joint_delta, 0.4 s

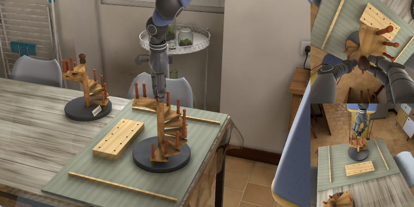R joints 141 6 -142 113 -37 31 -124, 691 -21 1046, 3 -6 -100, 67 -74 6, 27, tips 0 -25 176, 15 24 178, -15 24 178. Torso joints 652. Base. Camera -166 1087 1735, 55 -69 -46, -79 -61 -3

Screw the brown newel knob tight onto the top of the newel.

R490527522511476473177501t500500500i500500500m500500500 T499 B500500500
